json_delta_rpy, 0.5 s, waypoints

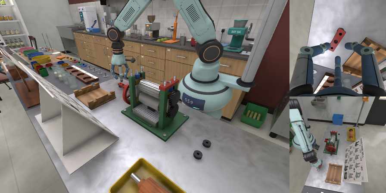R 285 -377 81, 0 0 -100, 100 -6 0, 43, tips 0 -30 146, 26 15 146, -25 15 146. Base. Camera 751 278 424, -61 -59 -52, -69 72 -1

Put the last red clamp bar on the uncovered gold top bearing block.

{"arm": {"position": {"x": -1.3, "y": 0.7, "z": -52.5}, "rotation": {"roll": 0.1, "pitch": 0.1, "yaw": -0.5}, "thumb": {"thumb_x": 0.0, "thumb_y": -0.1, "thumb_z": 0.0}, "index": {"index_x": 0.0, "index_y": 0.1, "index_z": 0.0}, "middle": {"middle_x": 0.2, "middle_y": 0.0, "middle_z": 0.4}}, "base": {"forward": 0.0, "left": -0.1, "turn_left": 0.0}}
